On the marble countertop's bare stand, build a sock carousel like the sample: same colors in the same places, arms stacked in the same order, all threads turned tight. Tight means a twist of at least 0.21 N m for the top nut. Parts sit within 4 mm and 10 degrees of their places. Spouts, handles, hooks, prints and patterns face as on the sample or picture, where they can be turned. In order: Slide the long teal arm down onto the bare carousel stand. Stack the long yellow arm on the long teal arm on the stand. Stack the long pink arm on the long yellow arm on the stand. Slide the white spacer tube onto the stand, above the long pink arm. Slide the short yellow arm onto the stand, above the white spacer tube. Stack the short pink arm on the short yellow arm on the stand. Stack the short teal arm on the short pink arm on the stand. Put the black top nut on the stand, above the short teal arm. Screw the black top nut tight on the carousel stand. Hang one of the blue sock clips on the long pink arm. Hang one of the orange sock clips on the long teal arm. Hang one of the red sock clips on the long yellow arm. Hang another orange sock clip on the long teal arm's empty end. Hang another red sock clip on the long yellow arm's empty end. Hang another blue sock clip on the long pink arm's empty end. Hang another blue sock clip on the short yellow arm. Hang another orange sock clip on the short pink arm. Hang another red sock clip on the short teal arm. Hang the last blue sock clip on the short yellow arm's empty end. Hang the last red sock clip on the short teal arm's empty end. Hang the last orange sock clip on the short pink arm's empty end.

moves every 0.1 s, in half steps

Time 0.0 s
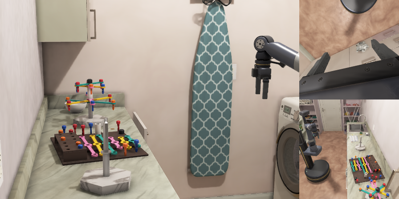C511 R627587699501600500499500400109e686556647

hold
R500496500
R500488500e500488500
R500476500e500474500
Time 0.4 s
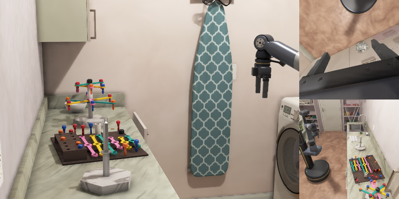C511 R626585699501600500499500400109e686555647

R500464500e500462500
R502456501e500458500
R502448501e497458501
R500448500e497458503
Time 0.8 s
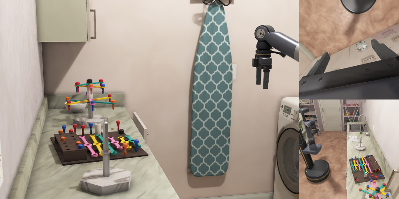C511 R627575699500600500499500400109e686546647

R500456500e500460500
R501460498e500460500
R501462498e501460498
R500460500e500460500
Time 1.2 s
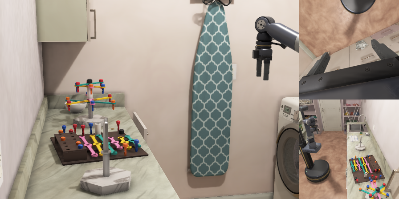C511 R626566699501600500500500400109e685537647

R502460501e500460500
R502458501e500460500
R500460500e500460500
R500462500e500460500
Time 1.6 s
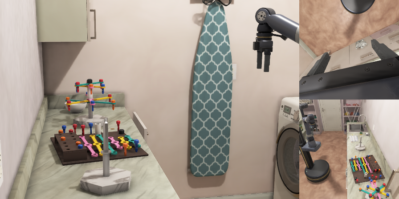C511 R626557699501600500499500400109e685529647

R500460500e500460500
R502460501e500460500
R500460500e501458498
R500462500e501458498
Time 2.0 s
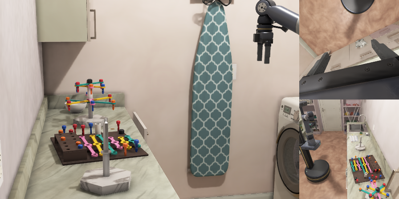C511 R626548699500600500499500400109e685520647

R501468498e503460497
R503474499e503464497
R502486501e503480499
hold
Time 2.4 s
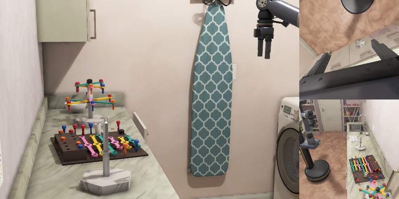C511 R627544699501600500500500400109e686512647

hold
hold
hold
R488500508500506504460
R472500518500514509460
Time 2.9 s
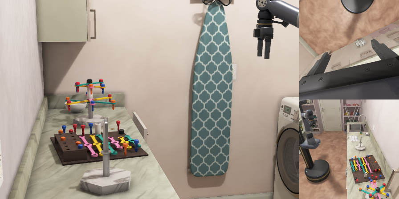C511 R626544700499600500498500400107e685513647

R458504525501520513460
R447508525501526518460
R439514519503528519460
R435518513505528519460
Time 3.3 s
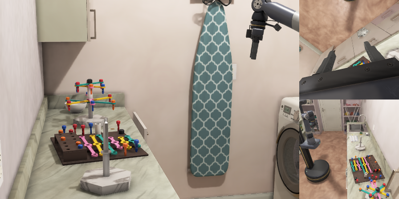C511 R614546705488599503480500402071e682514651

R435522504506530520462
R436526496508530521500
R442526488508528521500
R444528484509530519500
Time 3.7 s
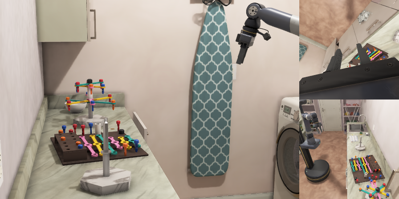C511 R600552704475596512459500409035e681514649

R446530478509530519500
R450530476512528518500
R453530473512528516500
R456530472512528516500
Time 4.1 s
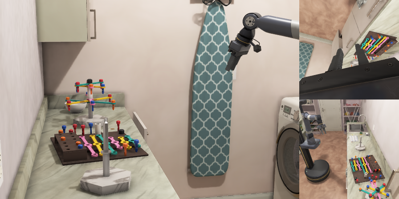C511 R589559699466590527439501421033e682513645

R460530471512528516500
R466526472511526514500
R475520478509520510500
R483516484506514507500
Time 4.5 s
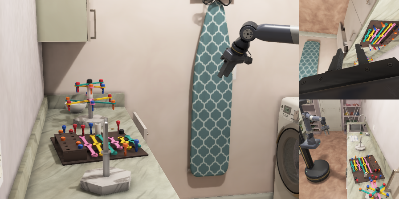C511 R581564694464584541425500434033e682513643

R492508492
R498500499502502501500
hold
hold
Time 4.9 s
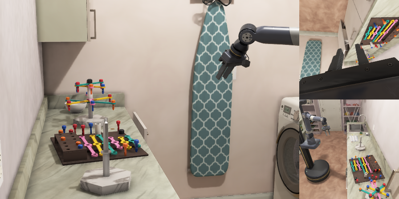C511 R579565693464582544423500436033e681513642

hold
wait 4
B502499500
B507496500
B514492500
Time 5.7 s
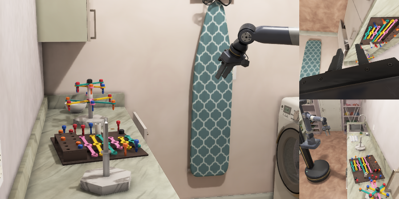C511 R578565693464582544423500436033e680513643

B521488500
R498502504 B528484500
B534480500
B540476500
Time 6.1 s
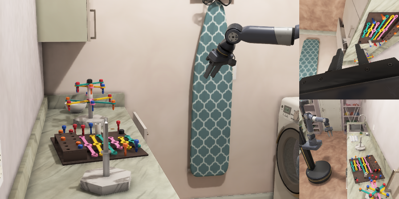C511 R565565701464582544423500436033e668513650

R499500502 B545474500
B550471500
B553469500
B556468501
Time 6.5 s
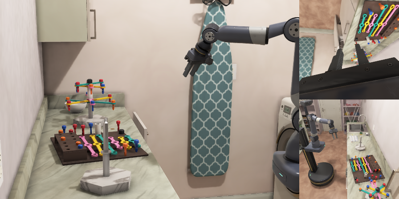C511 R542565714464582544423500436033e647513663

B559466501
B560465500
B560465500
B560465500
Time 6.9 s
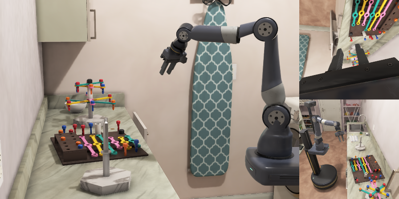C511 R516565730464582544423500436033e621513678

B558466500
B556467500
B552470500
B549472500
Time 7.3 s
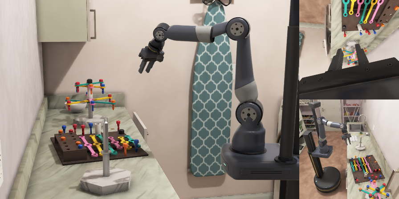C511 R492566744464583543423500436033e596513692

B544474500
B539477501
B533481501
B527485500
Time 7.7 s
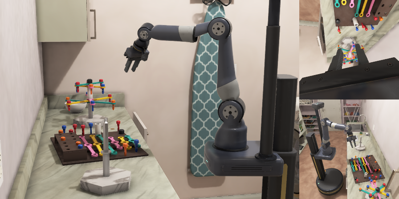C511 R475566753464583543423500436033e578513702

B519489500
B512493500
B505497500
hold
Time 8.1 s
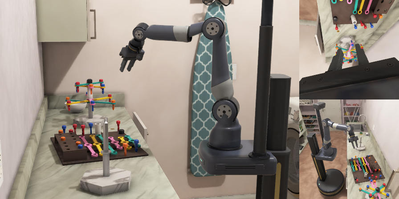C511 R471565756464583543423500436033e573513706

hold
R493524497497502497500
R480550496492506494500
R468576493487510490500
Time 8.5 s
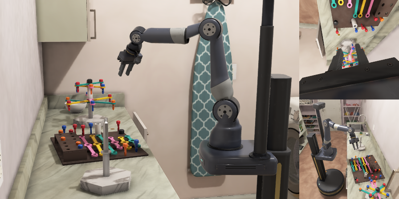C511 R468573755468585541421500438033e569514707

R465590489483512488500
R464602488481512487500
R464602488481512487500
R462604488480512487500
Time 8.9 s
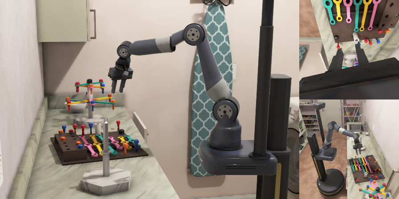C511 R459595752480593531416500446033e552520711

R462604488479512488500
R464606488481514489500
R464604488481512489500
R464602486480512491500
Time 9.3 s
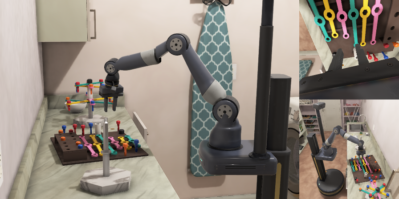C511 R451618749492598518411501454033e534531716

R466602487480512491500
R470600489480512491500
R474594491481512494500
R484574493485510495500
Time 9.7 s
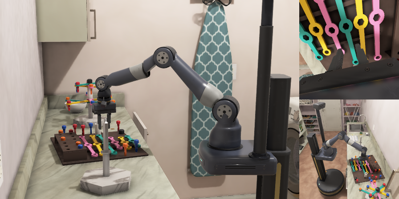C511 R444640747499600504407501463033e520546722

R493550495488506497500
R499526497
hold
hold
hold
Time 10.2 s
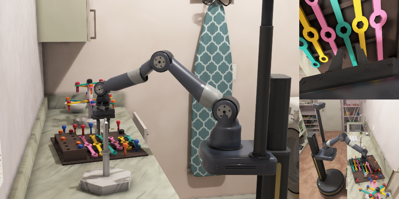C511 R443645746500600500407500464033e516551724

R503518503504500502500
R503538508507500503500
R504540506505500502500
R503530503504500502500
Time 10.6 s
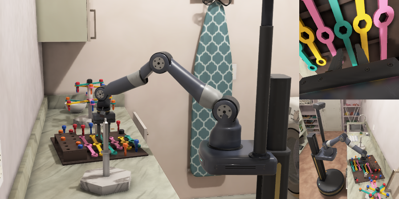C511 R443651747499600503407500464033e515553724

R502516501
R503504499
hold
hold
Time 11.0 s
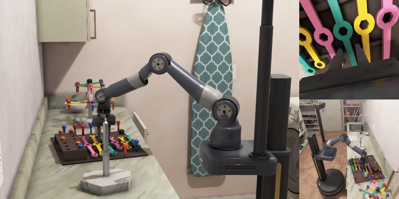C511 R443654748498600504407500464033e515553724

R500498500500500500466
hold
hold
hold
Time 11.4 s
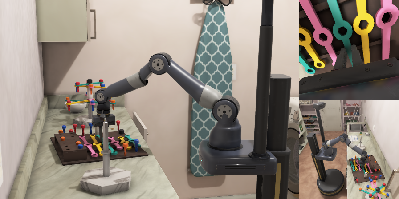C511 R443654748499600504407500464015e514554724

hold
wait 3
R503484499
R503468497
R505460485
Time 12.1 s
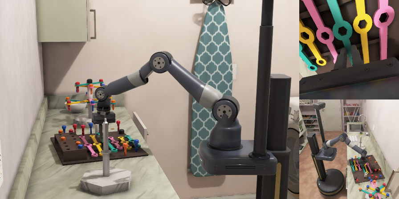C511 R444649747498600504407500464014e515552723

R507458470498498499500
R510452448
R514442430500498500500
R517436418500496500500
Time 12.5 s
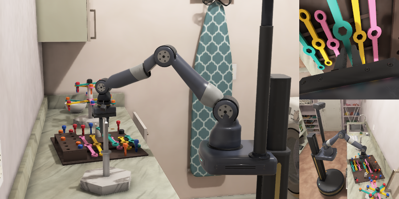C511 R446638734498600504407500463014e520544717

R517436411498496499500
R516438409
R516440409498498499500
R518440410498496499500
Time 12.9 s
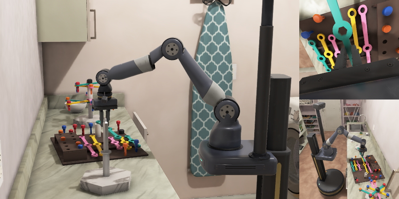C511 R449625714499600503408500461014e527535707

R518442410
R517442407496498498500
R517442407496496498500
R519442408
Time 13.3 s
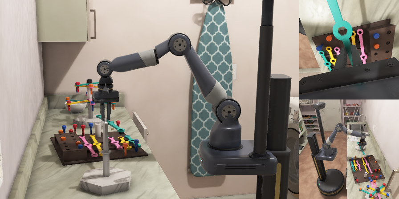C511 R453612694499600502409500459014e533530699

R518442405498498499500
R518444405498496499500
R518446405
R517448407498498499500
